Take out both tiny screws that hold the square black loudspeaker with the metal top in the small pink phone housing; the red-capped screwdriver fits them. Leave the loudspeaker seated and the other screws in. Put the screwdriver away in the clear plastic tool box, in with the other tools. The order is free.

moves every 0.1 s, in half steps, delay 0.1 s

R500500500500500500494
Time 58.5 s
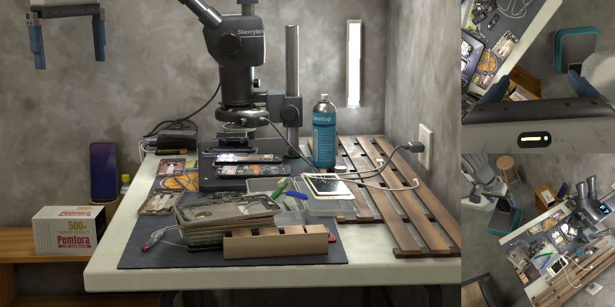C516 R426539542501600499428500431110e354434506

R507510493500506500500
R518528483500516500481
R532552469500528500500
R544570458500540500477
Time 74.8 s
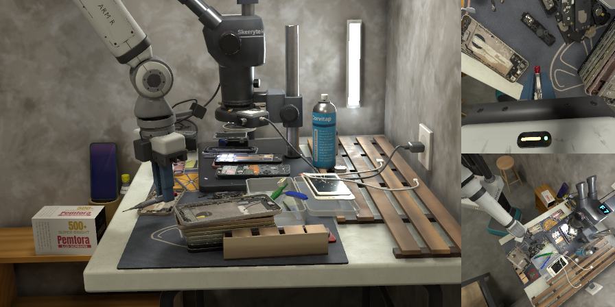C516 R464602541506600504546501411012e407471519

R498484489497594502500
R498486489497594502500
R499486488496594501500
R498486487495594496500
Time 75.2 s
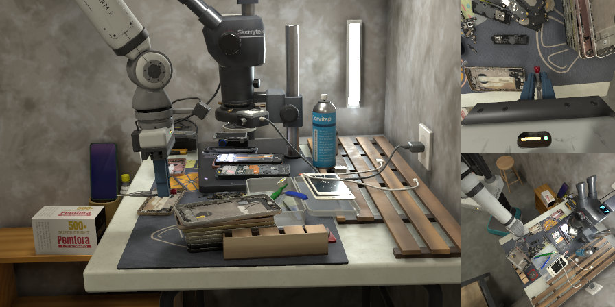C516 R464599539506600498480499402012e406469520

R498486487492594496500
R497488488491594494500
R498488487491594494500
R498488487490594492500
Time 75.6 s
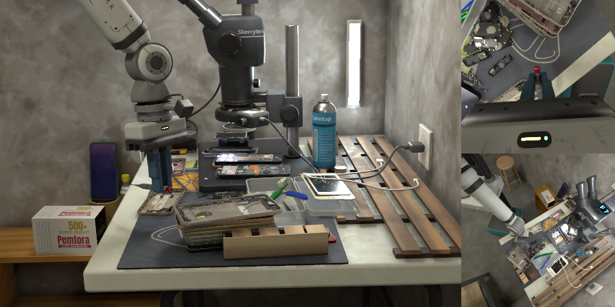C516 R464597536506599488423497436012e405468521

R495486486491594494500
R495488489491594494500
R494488487487588495500
R494490485467558498500
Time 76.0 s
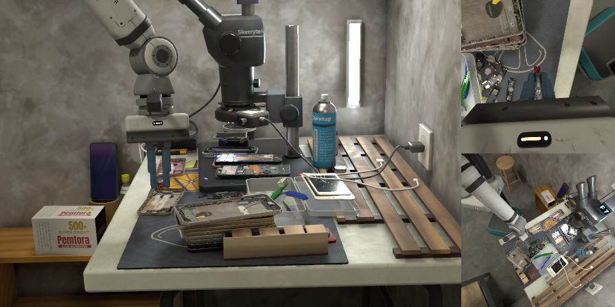C516 R463594533500598479400499497012e405468522

R495490482449526503500
R497490481437510507500
R497490481435506508500
R497490481435506508500
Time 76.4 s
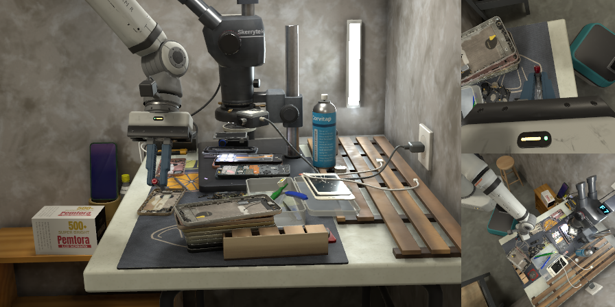C516 R462592530494585448401499511012e407475529

R496490483435504508500
R497492485435502510500
R498494487436500512500
R498496487436498512500
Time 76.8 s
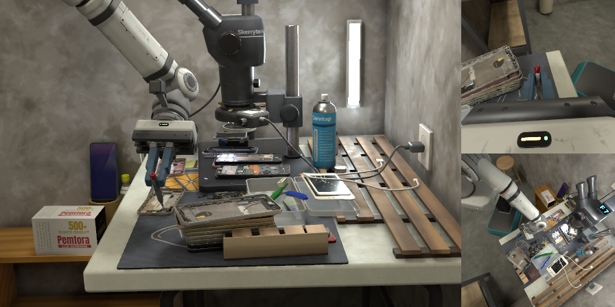C516 R462590526487548413401500515012e413497542

R498496489439498510500
R498504497460498508500
R499512498
R499512498
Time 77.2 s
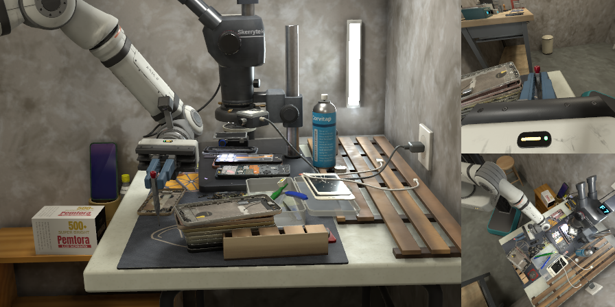C516 R461591525487520403401500514012e415512546

R500510500
R502506511
R503502519
R504502527
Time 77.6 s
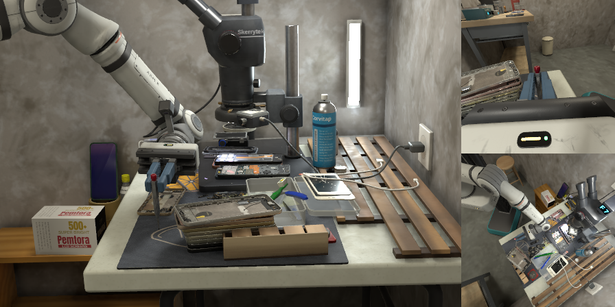C516 R462592527487520403401500514012e415515547

R503504529503500501508
R504506531506500498500
R505508533509500499500
R506512534513500498500
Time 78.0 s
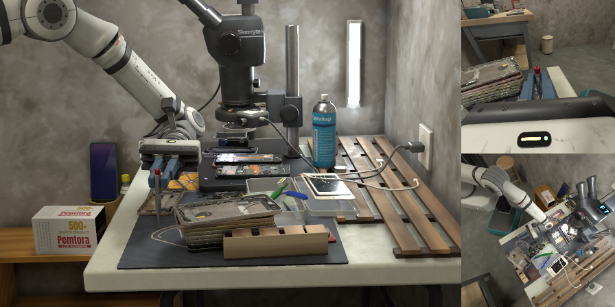C516 R463592533487523404401500514013e414517550

R506514534516500499500
R505514533519500497508
R505516528524500496500
R503514522531502496500
